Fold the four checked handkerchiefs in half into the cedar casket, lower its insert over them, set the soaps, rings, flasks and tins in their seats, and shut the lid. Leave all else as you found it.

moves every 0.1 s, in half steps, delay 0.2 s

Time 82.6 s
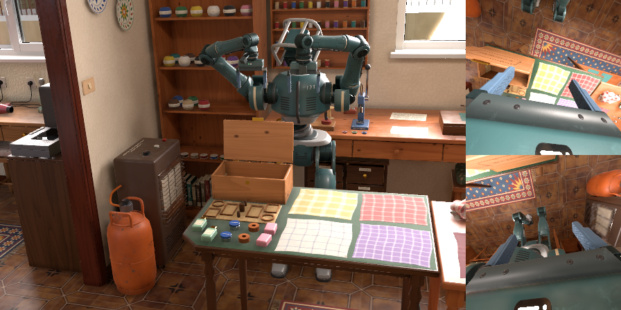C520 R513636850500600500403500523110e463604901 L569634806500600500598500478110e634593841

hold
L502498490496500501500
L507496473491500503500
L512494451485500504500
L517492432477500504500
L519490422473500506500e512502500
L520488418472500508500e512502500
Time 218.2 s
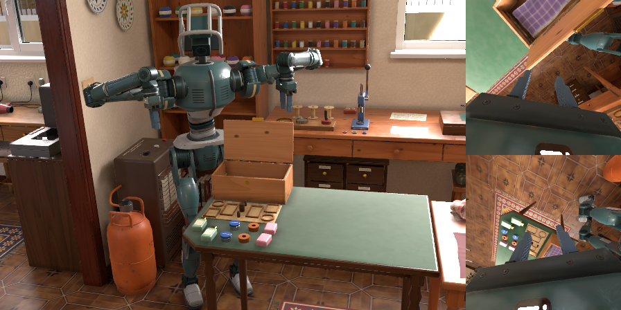C520 R412652755506598484464517592049e345624793 L549652802500600500464500593049e585609867

B500490515
B500490516
B501490516
B501489517
B500489517
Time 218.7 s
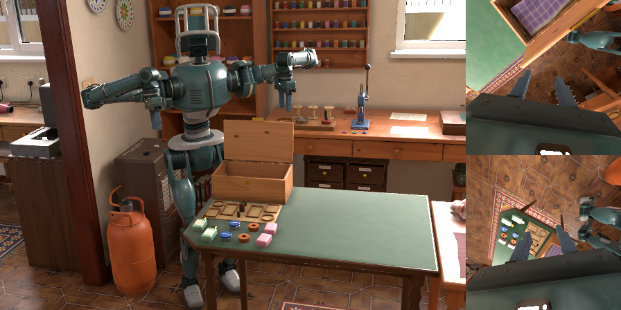C520 R414652751507598484459517590049e345624785 L548652806500600500459500591049e581609872

B500489517
B500489517
B500489517
B500489517
B500489517
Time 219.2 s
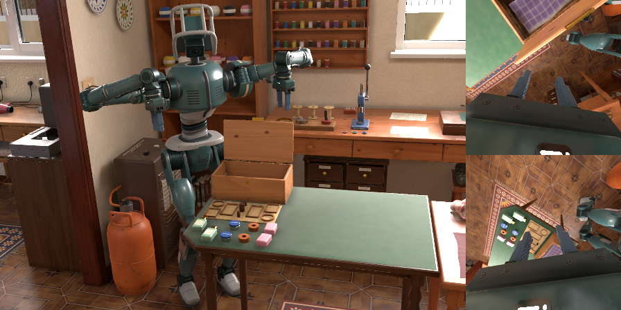C520 R416652747508598485454517587049e345624776 L547652810500600500453500588049e575609878

B500490516
B500490515
B500491514
B500491514
B500492513
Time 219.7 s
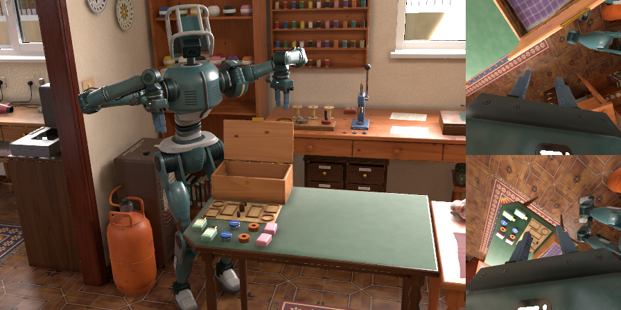C520 R419652742509598485449517584049e346624768 L546652813500600500448500585049e570609883

B500492512
B500493511
B500494509
B501495508
B501496507
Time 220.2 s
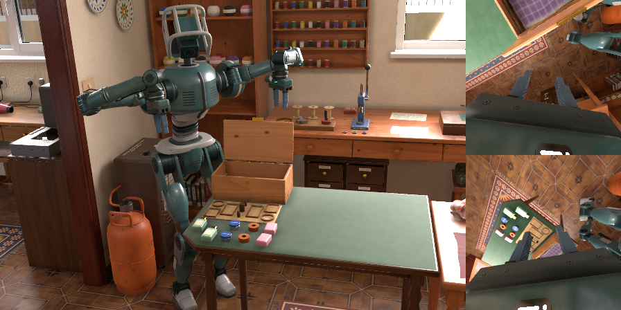C520 R421652739510598486445517581049e347624761 L544652816500600500444500583049e565609887

B500497505
B499498503
B500499502
hold
hold
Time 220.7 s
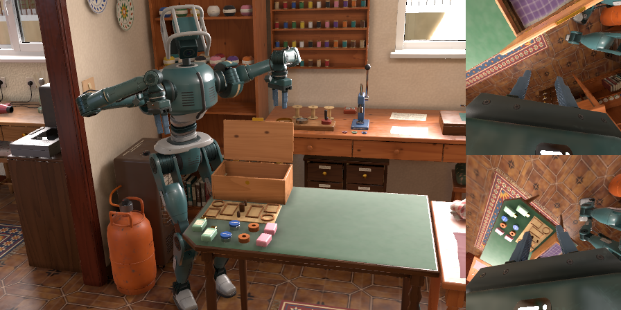C520 R422652738510598486443517580049e348624758 L544652817500600500442500581049e563609888

hold
hold
hold
hold
hold
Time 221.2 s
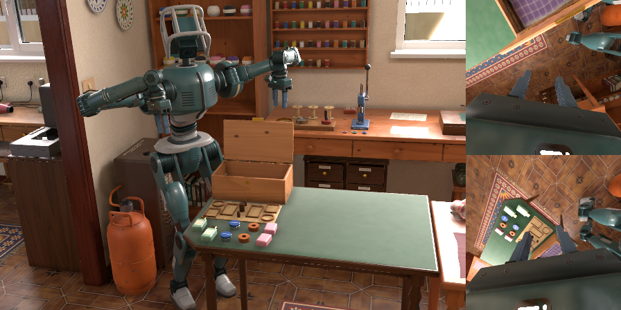C520 R422652738510598486443517580049e348624758 L544652817500600500442500581049e563609889

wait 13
B500499503
B501497506
B502495510
B502494513
B503493515
B503492516
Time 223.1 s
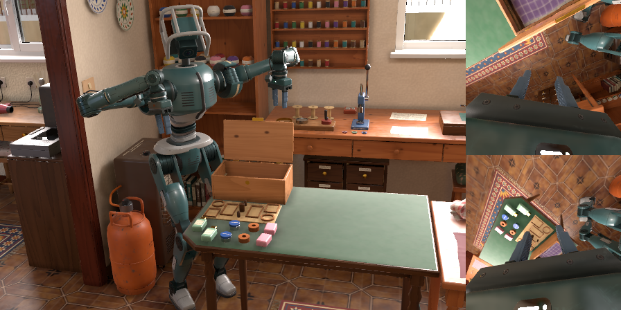C520 R424652736510598486441517579049e349624755 L544652818500600500440500580049e562609890

B503492516
B502493514
B502494512
B502495510
B501497506
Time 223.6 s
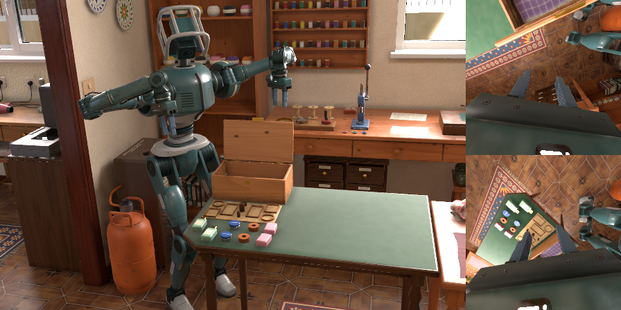C520 R429652732511598487437517576049e353624747 L544652821500600500436500577049e558609893

hold
hold
hold
hold
hold
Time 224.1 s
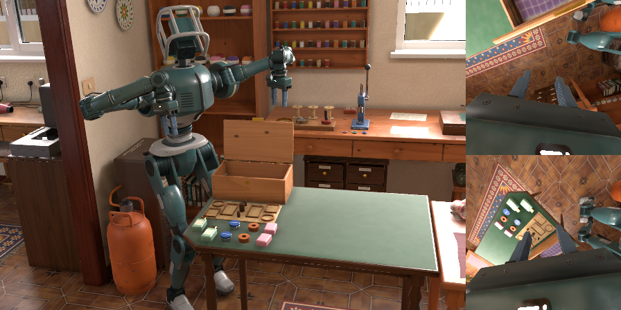C520 R430652732511598487436517575049e354624744 L544652822500600500435500576049e556609894

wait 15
B504500500
B512500500
B518500500
B514500500
B507497503
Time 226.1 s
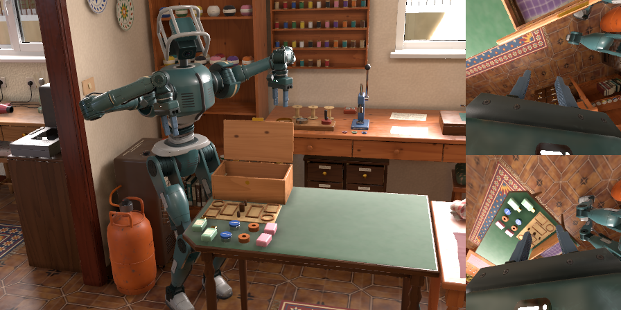C520 R432651729511598487436518575049e355624743 L545651820500600500435500576049e558609893

B503491511
B504483522
B506476530
B508471535
B509471535
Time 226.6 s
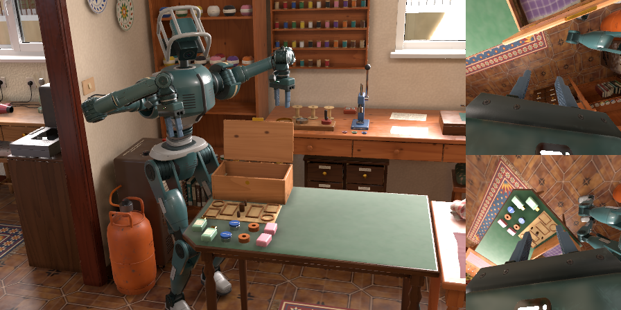C520 R436652723512598487433517572049e359624735 L546652818500600500431500573049e557609891

B508474532
B506480524
B504488515
B502495507
B500494510
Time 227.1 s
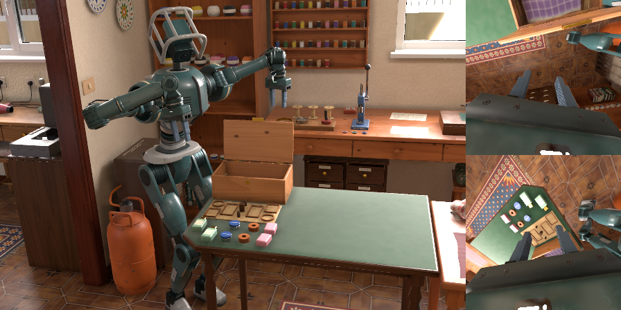C520 R443652712513598489425517564049e366624714 L542652818500600500424500565049e544609893

B498487521
B498478533
B499472541
B499469547
B499467550
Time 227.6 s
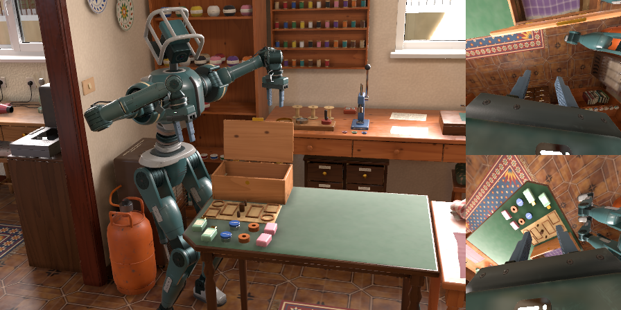C520 R448652709514598490420517558049e370624706 L538652822500600500419500559049e536609896

B498468548
B499471544
B499477536
B499483525
B499491513
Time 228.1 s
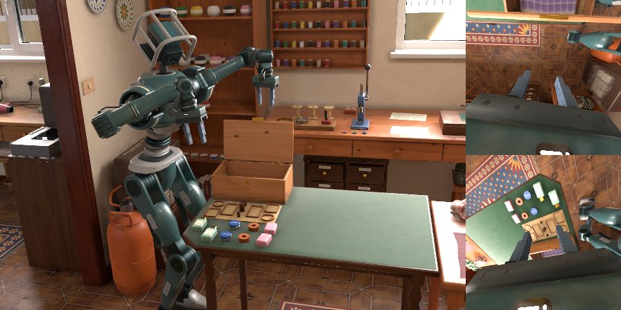C520 R458652702516598492412517544049e382624686 L528652829500600500410500544049e513609901

B500496505
B499494505
B498486510
B498478515
B498473519
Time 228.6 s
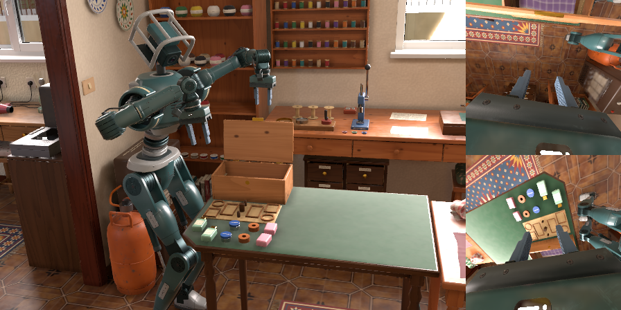C520 R461652700516598493410517540049e387624680 L525652831500600500408500540049e506609902

B497469522
B497466524
B497466523
B497467523
B497470521
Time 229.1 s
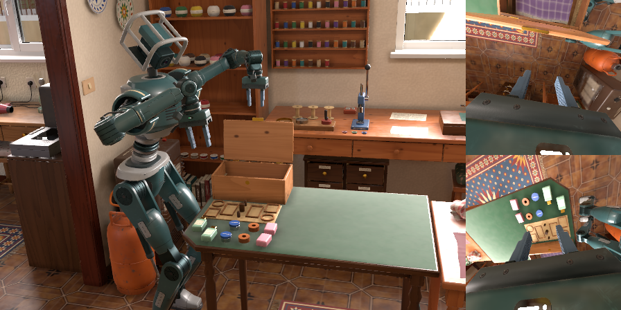C520 R462652691516598494407517533049e389624666 L516652825500600500406500533049e492609896

B497475518
B498481513
B499488509
B500494504
B500497501
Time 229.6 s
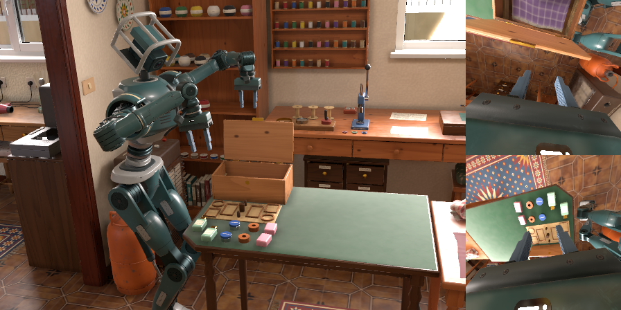C520 R463652682517598495405517527049e393624652 L508652820500600500404500527049e479609888

B500496499
B500492500
B501488500
B501484500
B501481500
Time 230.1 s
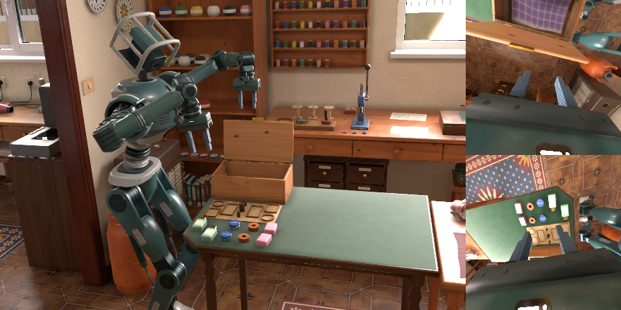C520 R463652680517598495405517526049e393624649 L507652818500600500404500526049e477609886

B501478500
B502476500
B502473500
B502470500
B502468500
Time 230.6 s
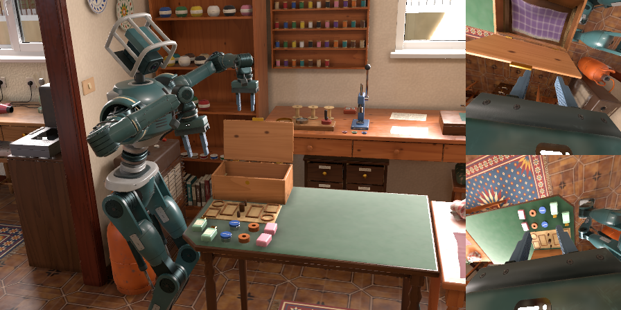C520 R461652669517598495405517526049e391624639 L505652807500600500404500527049e475609876

B502466500
B502464500
B502463500
B502461500
B503461500
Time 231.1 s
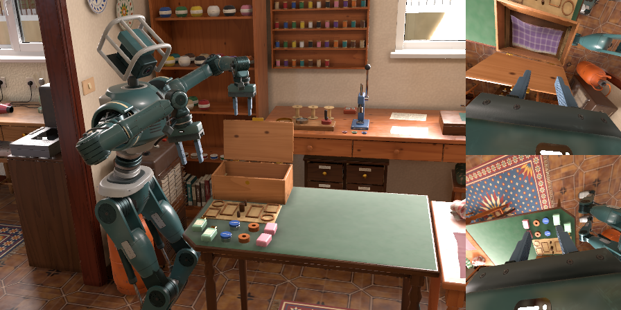C520 R457652651517598495405517526049e387624622 L501652789500600500404500527049e472609859

B503460500
B502461500
B502460500
B502460500
B503461500
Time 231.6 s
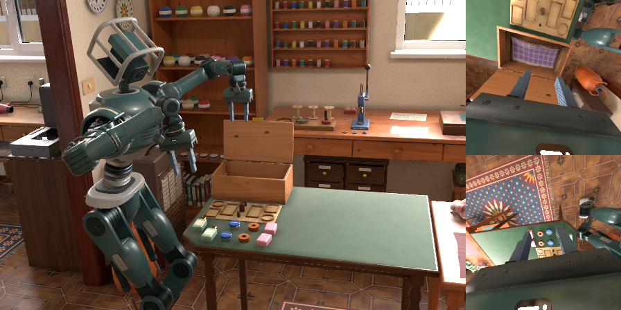C520 R452652631517598495405517526049e383624601 L497652769500600500404500527049e467609838

B503463500
B502464500
B502465501
B502467501
B502469500
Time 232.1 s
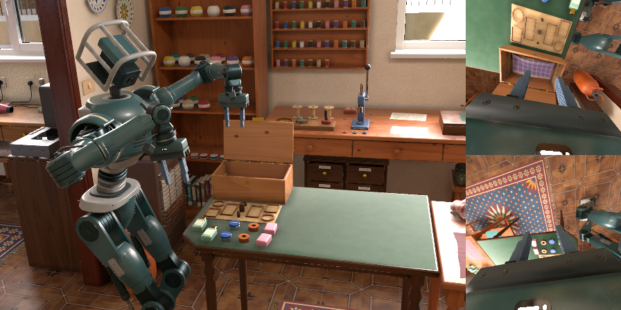C520 R448652611517598495405517526049e378624581 L493652749500600500404500527049e463609818

B502472499
B502475500
B501478500
B501480500
B501483500
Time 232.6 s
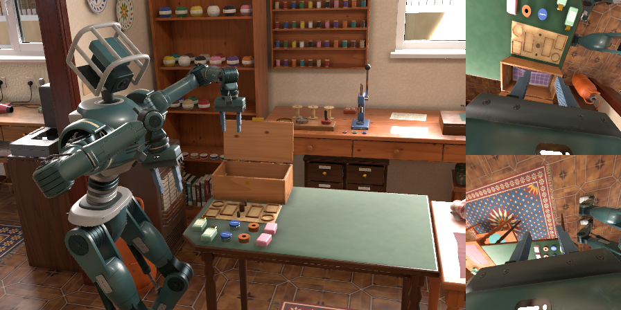C520 R445652596517598495405517526049e375624566 L489652734500600500404500526049e460609803

B501487500
B500491500
B500494500
hold
hold
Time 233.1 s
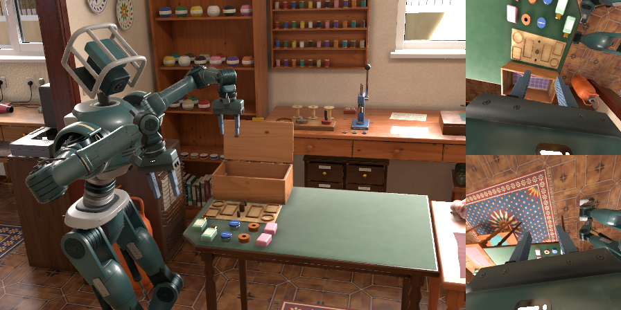C520 R443652589517598495405517526049e373624558 L488652727500600500404500526049e458609795

hold
hold
hold
L502520500
L508544501
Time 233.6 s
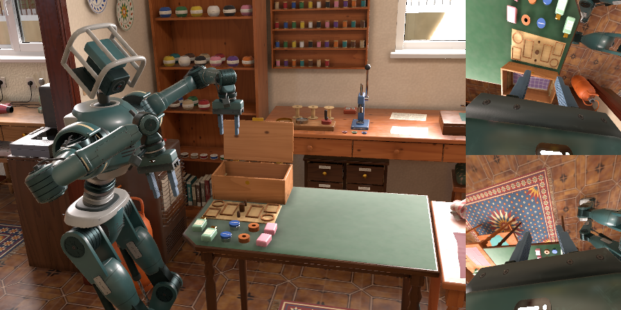C520 R443652589517598495405517526049e373624557 L488652727500600500404500526049e457609794

L510566504
L512580504500500500497
L513584504
L513586504
L513584504e506524499
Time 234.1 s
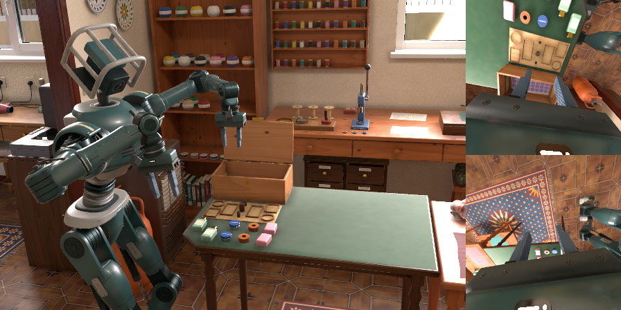C520 R443652589517598495405517526049e373624557 L490667727500600500404500527046e458614795

L512584504500500500497e506522499
L512582502e509524495
L513582504e509526495
L513584504e509528495
L513584504498500498500e509530493
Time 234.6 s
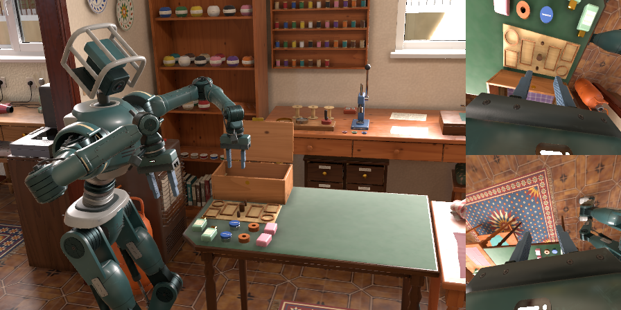C520 R443652589517598495405517526049e373624557 L493689728499600500404499527043e461621795

L514584502e512528488
L513582504500500500497
L510568502
L508552501
L504530501
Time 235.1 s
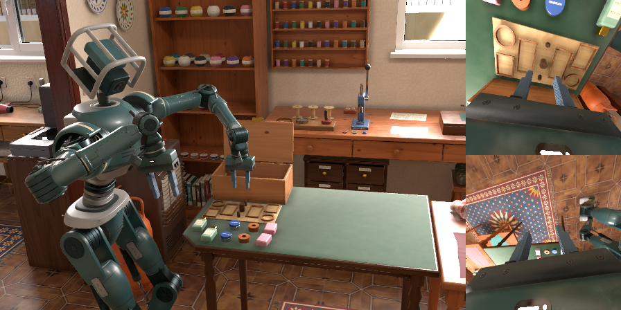C520 R443652588517598495405517526049e373624557 L497711729499600500404499527040e464629792

hold
hold
hold
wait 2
L500512500500500498497
L498524500500500498495
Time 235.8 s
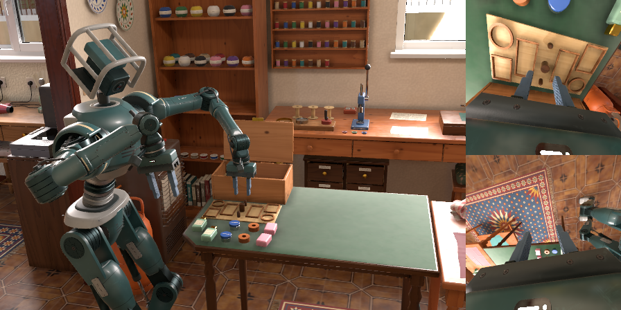C520 R443652589517598495405517526049e373624557 L497717730500600500404500527040e465632790

L496536499
L498542500
L498540500
L500534498
L500532500
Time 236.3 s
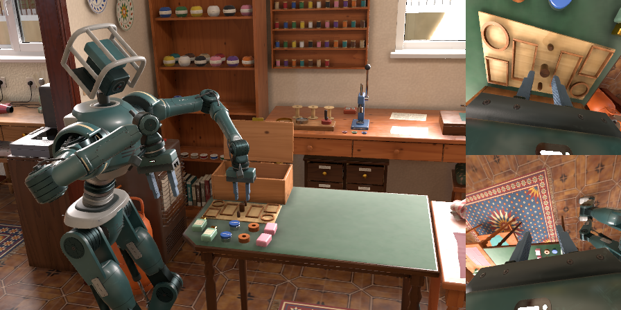C520 R443652589517598495405517526049e373624557 L497724730501600500404500527035e466635789

L500530500
L500526500
L500520500
L500510500
hold
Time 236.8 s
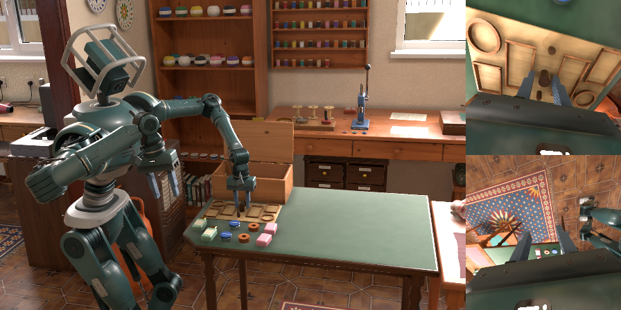C520 R443652589517598495405517526049e373624557 L497732729501600500404500527035e467639787

L500500500
hold
L500500500500500500465
hold
hold
hold
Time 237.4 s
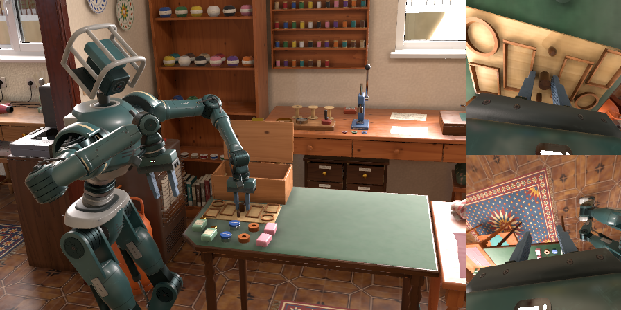C520 R443652589517598495405517526049e373624557 L497733729501600500404501527028e467640786

hold
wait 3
L500494500
L500486500
L500478500
L500474500e500484502
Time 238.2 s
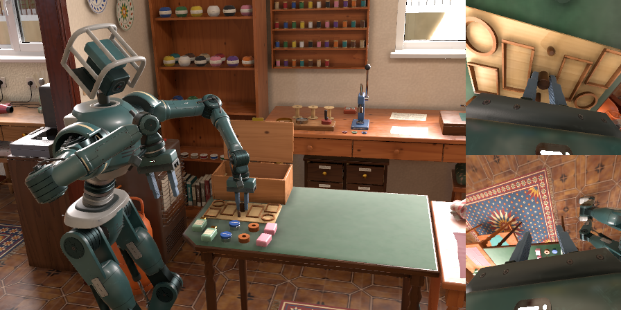C520 R443652589517598495405517526049e373624557 L497733730501600500404501527021e467639787

L500458498e497476508
L500444498e494474511
L500440498e491474515
L500438498
L498438498
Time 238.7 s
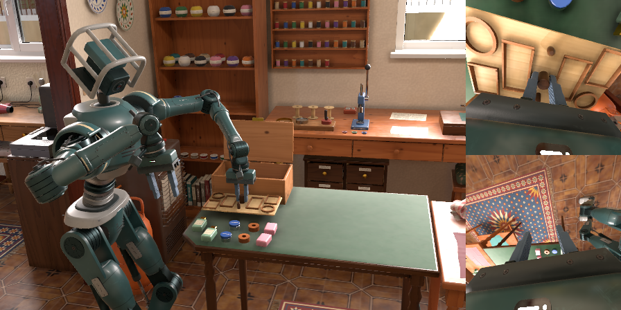C520 R443652588517598495405517526049e373624557 L497722729501600500404501527021e466635789

L500438498
L500438502
L501440504
L501450506
L501460504
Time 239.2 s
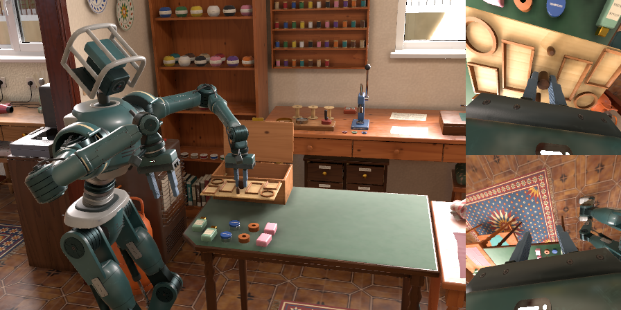C520 R443652588517598495405517526049e373624557 L497706729501600500404501527021e464629792

L502478502
hold
hold
hold
L505498519
L511498540
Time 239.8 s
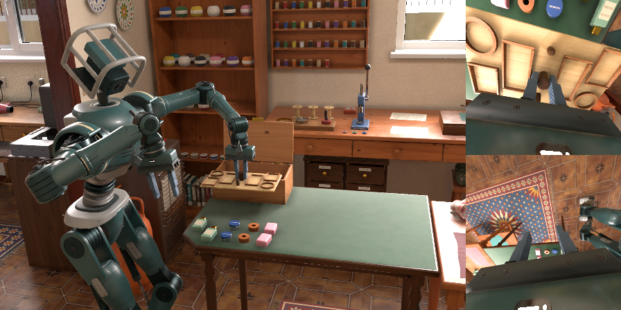C520 R443652589517598495405517526049e373624557 L497699730501600500404501527021e462626794

L516498561
L518500572e466500535
L521500579e464500535
L523498579e464502533
L523498579
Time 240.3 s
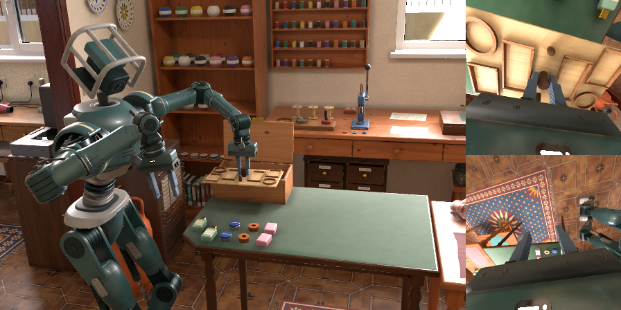C520 R443652589517598495405517526049e373624557 L500699742501600500404501527021e456627800

L522500577
L520502576
L519502570
L516502560
L514506549
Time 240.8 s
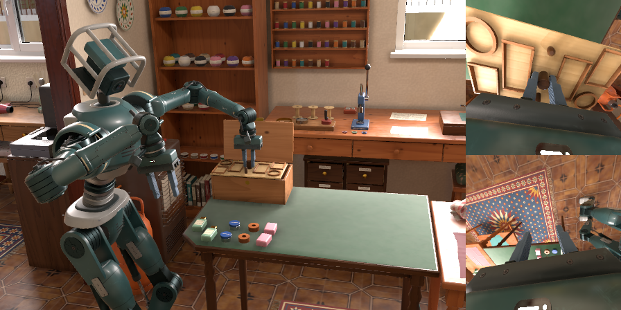C520 R443652589517598495405517526049e373624557 L506699762500600500404500527021e448628807

L512508538
L509510530
L505512517
L501512506
L500508500
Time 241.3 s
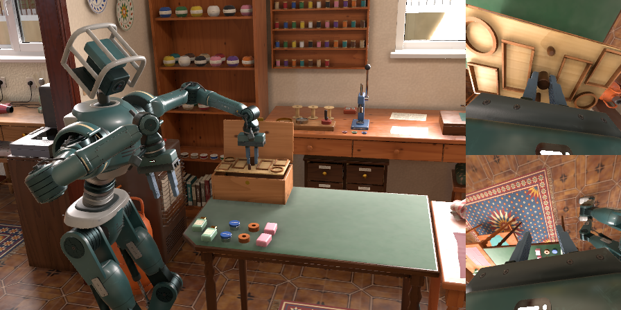C520 R443652589517598495405517526049e373624557 L510701775500600500404500527021e445629809

hold
hold
hold
L498500500
L496502499502502500500
L496506501
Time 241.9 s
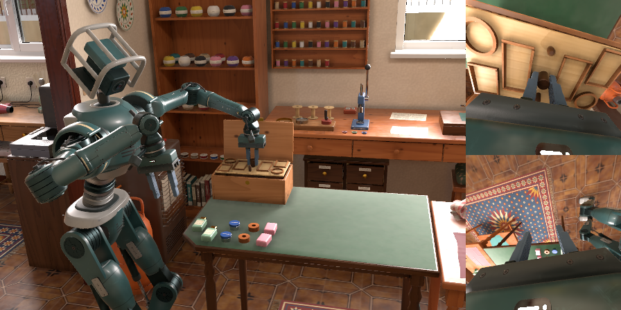C520 R443652589517598495405517526049e373624557 L510703775500600500404500527021e445630809

L498508500
L498508500
L500508500
L500508500
L500510500
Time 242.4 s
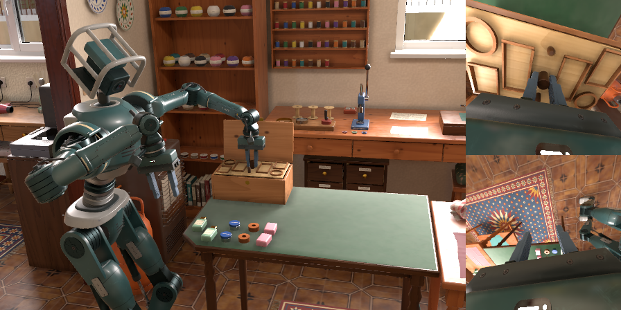C520 R443652589517598495405517526049e373624557 L509705775500600501404500528021e445630809

L500510500
L500508500
hold
hold
hold
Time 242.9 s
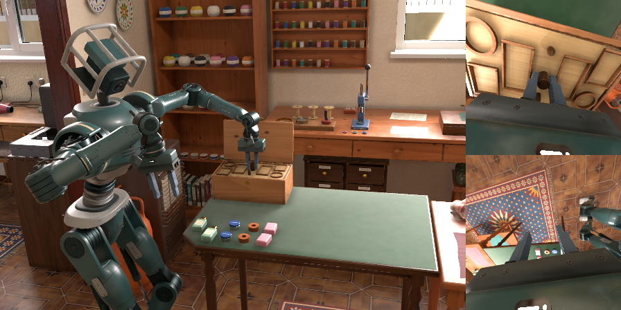C520 R443652589517598495405517526049e373624557 L509708776500600501404500528021e446631809

L500508498
L500516498
L500522500
L500522500
L500522500
L500520500
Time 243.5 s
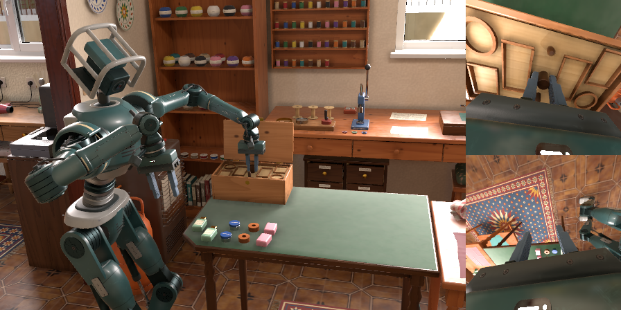C520 R443652589517598495405517526049e373624557 L509711775500600501404500527021e446631808

L500520500e507498497
L500520500e507498497
L500514500e505500497
L500510500
L500506500
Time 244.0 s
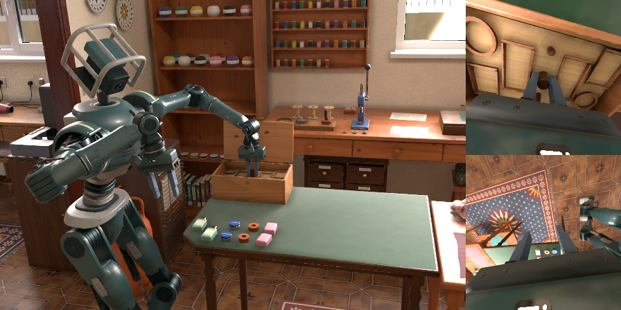C520 R443652589517598495405517526049e373624557 L509717776500600501404500528021e448632807

L500506500
L500506500
L500506500
hold
hold
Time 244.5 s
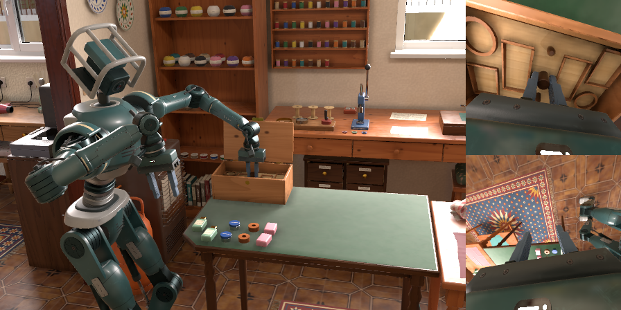C520 R443652589517598495405517526049e373624557 L509719776500600501404500528021e449633807

hold
L500500500
L500502500
L500504500
L498504500
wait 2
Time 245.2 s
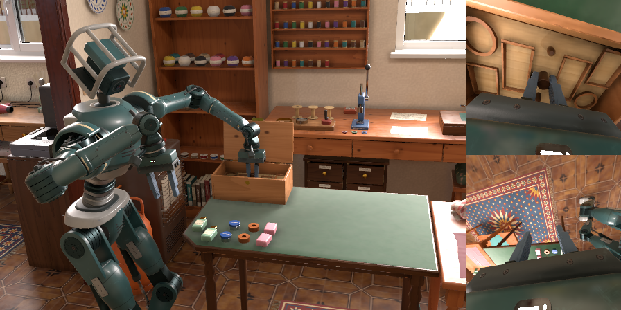C520 R443652589517598495405517526049e373624557 L509720776500600501404500528021e449633807

L500500500
hold
L500500500500500498514
hold
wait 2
L500490500
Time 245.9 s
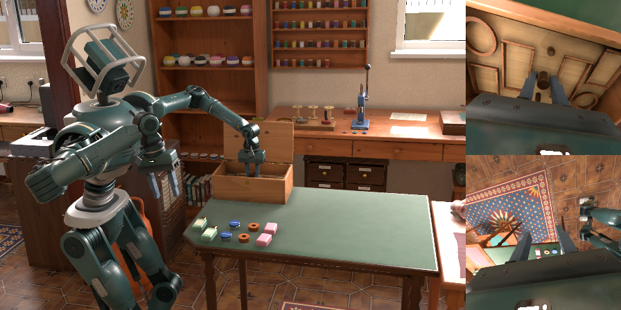C520 R443652589517598495405517526049e373624557 L509720776501600501404500528034e449633807

L500472500
L500458500500500500505
L500452500
L501448496500500502505
L499438492
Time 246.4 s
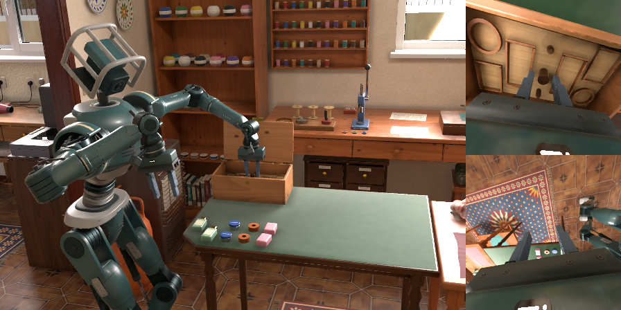C520 R443652589517598495405517526049e373624557 L509715776501600501404501528040e447632808

L496432487500500500505
L496430487
L496446489
L499474496
hold
